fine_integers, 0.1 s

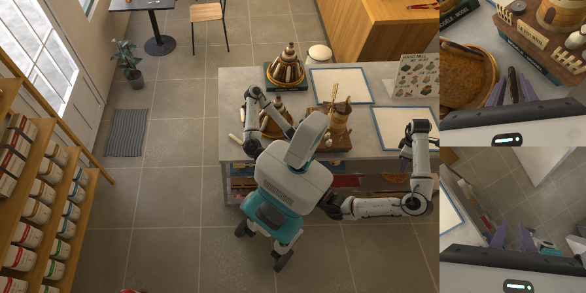R 381 -365 390, 1 -26 -97, -100 -4 0, 32. L 440 178 56, 58 7 -81, 13 -99 0, 37. Base. Camera -597 -191 1565, 37 39 -85, 67 -74 -4
38085,-36536,39041,21262,-20422,2760,3180,44038,17779,5579,-29474,-1942,-9516,3719,0,0,0

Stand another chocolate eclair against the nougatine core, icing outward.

38080,-36538,39044,21262,-20421,2761,3180,44736,18177,4878,-29438,-2069,-9510,3719,8,3,3
